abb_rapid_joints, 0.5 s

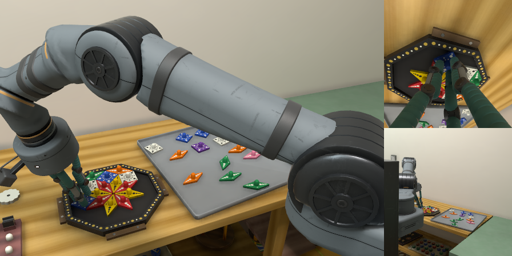R joints -35 -7 67 54 -41 75 59, 608 343 31, 17 -26 -95, 49 86 -15, 15. Torso joints 762. Base. Camera -10 365 535, 79 -37 -49, -41 -91 3
MoveAbsJ [-34.6,-7.5,66.8,54.0,-41.2,75.1,59.4], vmax, fine, tool0;
g_MoveTo 15.4;
Set_torso [762.2];
Set_base [0.0,0.0,0.0];

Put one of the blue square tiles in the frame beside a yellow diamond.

MoveAbsJ [-34.5,-7.4,65.4,54.4,-41.4,76.1,58.5], vmax, fine, tool0;
g_MoveTo 22.2;
